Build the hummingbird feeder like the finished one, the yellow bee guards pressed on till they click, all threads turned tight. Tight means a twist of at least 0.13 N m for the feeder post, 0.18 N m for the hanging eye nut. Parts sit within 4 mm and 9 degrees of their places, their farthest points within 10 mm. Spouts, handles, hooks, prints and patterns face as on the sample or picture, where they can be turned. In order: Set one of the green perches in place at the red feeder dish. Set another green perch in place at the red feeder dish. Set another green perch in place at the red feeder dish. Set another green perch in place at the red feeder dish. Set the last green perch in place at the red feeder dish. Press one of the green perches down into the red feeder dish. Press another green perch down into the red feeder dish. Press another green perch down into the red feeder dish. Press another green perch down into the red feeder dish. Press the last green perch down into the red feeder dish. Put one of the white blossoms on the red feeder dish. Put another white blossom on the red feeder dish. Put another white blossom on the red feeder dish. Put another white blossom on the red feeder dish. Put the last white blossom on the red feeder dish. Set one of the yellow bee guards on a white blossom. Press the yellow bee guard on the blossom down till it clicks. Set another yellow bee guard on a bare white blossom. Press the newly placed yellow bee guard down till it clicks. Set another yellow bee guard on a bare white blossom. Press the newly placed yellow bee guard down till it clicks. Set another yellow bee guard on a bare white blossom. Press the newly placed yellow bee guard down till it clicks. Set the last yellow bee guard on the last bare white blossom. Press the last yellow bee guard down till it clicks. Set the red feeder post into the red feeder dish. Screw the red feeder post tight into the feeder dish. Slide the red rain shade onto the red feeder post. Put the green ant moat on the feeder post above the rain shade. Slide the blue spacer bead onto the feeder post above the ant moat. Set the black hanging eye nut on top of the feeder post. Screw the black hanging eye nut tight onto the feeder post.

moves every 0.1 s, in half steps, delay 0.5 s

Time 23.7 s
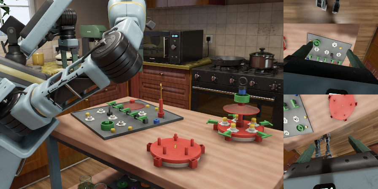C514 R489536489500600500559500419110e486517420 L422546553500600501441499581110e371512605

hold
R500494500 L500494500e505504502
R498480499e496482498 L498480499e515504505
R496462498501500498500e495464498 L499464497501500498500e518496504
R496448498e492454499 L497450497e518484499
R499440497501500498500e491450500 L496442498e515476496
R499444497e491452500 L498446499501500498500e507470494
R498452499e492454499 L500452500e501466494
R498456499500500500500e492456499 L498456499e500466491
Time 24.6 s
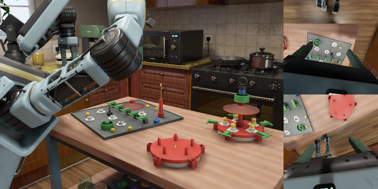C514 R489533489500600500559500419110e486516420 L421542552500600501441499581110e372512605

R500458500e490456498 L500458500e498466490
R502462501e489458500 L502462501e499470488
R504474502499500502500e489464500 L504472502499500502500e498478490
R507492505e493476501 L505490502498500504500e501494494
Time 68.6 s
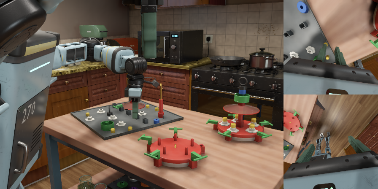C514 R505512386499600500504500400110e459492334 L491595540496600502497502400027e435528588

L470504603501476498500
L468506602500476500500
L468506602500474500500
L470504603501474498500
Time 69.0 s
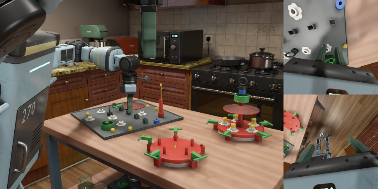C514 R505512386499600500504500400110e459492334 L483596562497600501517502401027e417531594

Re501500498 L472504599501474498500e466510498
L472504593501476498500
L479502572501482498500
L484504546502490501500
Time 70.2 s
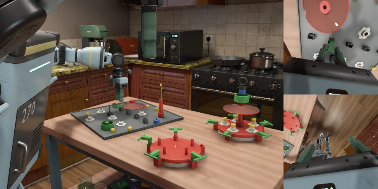C514 R505512386499600500504500400110e459492334 L468598611499600500556500417027e394533595

L500514500
L500510500
hold
hold
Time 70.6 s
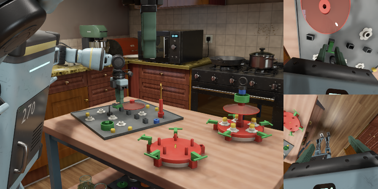C514 R505512386499600500504500400110e459492334 L468602611499600500556500417027e395533595

L501500498500500500473
hold
hold
hold
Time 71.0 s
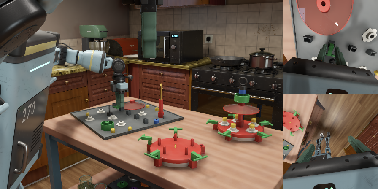C514 R505512386499600500504500400110e459492334 L468606612499600500556500417027e396533595

hold
hold
L500484500
L500466500
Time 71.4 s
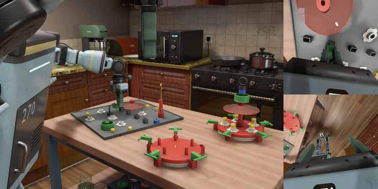C514 R505512386499600500504500400110e459492334 L468606611499600500557500417013e396533595

L501446498
L504432495500496500500
L513440481500488500500
L523458467500478500500
L534480454500470500500
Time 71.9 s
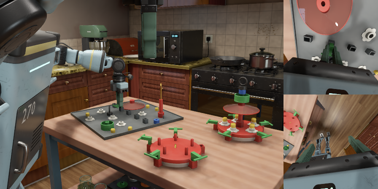C514 R505512386499600500504500400110e459492334 L468604611499600500556500417012e396533595

L540494443500464500500
L542500440500462500500
L542500440499462497500
L542502440499462497500
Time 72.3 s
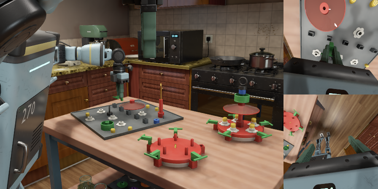C514 R505512386500600500504500400110e459492334 L470591609499600500561500421012e394532595

L542502440499462497500
L542500440498462499500
L541498442498462499500
L542500440498460499500
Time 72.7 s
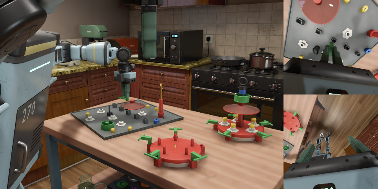C514 R505512386499600500504500400110e459492334 L478590597500600500580501440012e401531595

L542500440499460497500
L542500440499462497500e552488490
L541500442498462499500
L541498442498460499500
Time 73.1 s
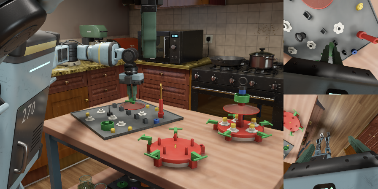C514 R505512386499600500504500400110e459492334 L487590584501600500594499465012e410531595

L542500440498460499500
L542500440499462497500
L542500440499462497500
L541500442498462499500
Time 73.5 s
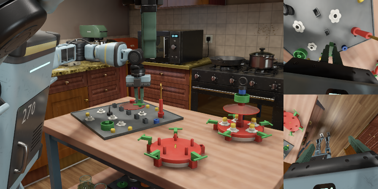C514 R505512386499600500504500400110e460492334 L496590571502600500600498493012e421529593

L542500440498462499500
L542500440498462499500
L541500442499462497500
L541500442499460497500e554490462
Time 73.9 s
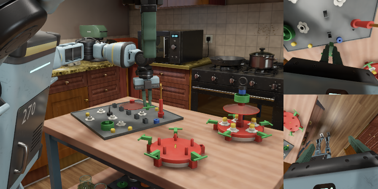C514 R505512386500600500504500400110e460493334 L506590558503600501597497522012e433528589

L542500440498460499500
L542498440496462498500
L539502441498462499500
L541498442499462497500
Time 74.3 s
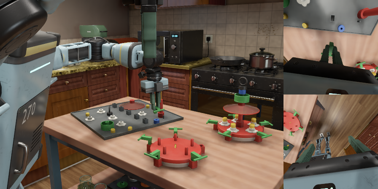C514 R505512386499600500504500400110e460493334 L515590546503600501587496549012e445527583

L542498440499462497500
L542500440497462497500
L544502441497462497500e543496447
L543502442497462497500
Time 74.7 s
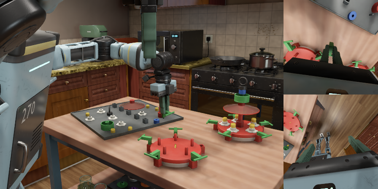C514 R505512386499600500504500400110e459492334 L524590533504600501569496572012e456526575

L541502442498462499500
L542502440496462498500
L542504440497462497500
L541504442497462497500
